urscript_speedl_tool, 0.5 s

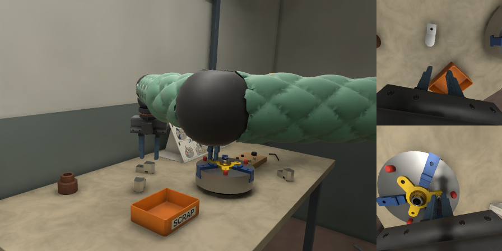R 108 346 1100, -1 100 0, -88 -1 48, 12. L -109 301 941, 0 100 0, 99 0 -11, 35. Base. Camera 451, 1 21 98, 100 -5 0

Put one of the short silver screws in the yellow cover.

speedl(in_tool([0.000, 0.001, -0.002, 0.00, 0.00, -0.12]), a=5) # right
rq_move(193) # right
speedl(in_tool([0.000, -0.001, 0.000, 0.00, 0.00, 0.00]), a=5) # left
rq_move(175) # left
set_base([0.000, 0.000, 0.000])
